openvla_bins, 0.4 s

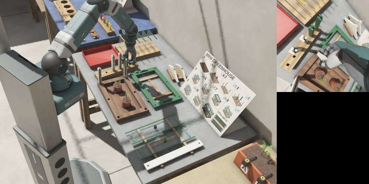R -94 -185 1783, -60 74 31, 68 27 68, 6, tips 17 45 120, 23 65 94, 5 69 99. Base. Camera 1233, 5 -73 -68

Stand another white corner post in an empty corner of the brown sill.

127 134 134 128 128 128 0 128 128 128 128 128 128 128 128 128 128 128 128
